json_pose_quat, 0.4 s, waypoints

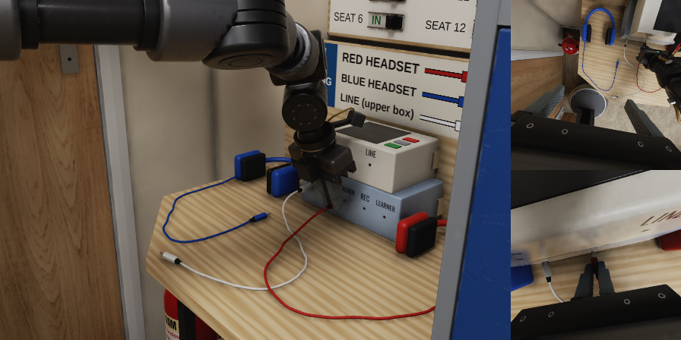R 724 -174 769, 37 3 -93, 10 -100 0, 11. L 582 28 1084, 0 0 -100, 0 -100 0, 110. Camera 123 -839 1166, 51 78 -36, 84 -55 0
{"right": {"position": [0.724, -0.174, 0.769], "rotation": [0.008, -0.981, -0.047, -0.189], "gripper": 0.011}, "left": {"position": [0.582, 0.028, 1.084], "rotation": [0.000, -1.000, 0.000, 0.000], "gripper": 0.110}}

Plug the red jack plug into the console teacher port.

{"right": {"position": [0.735, -0.174, 0.769], "rotation": [0.008, -0.981, -0.046, -0.191], "gripper": 0.000}}
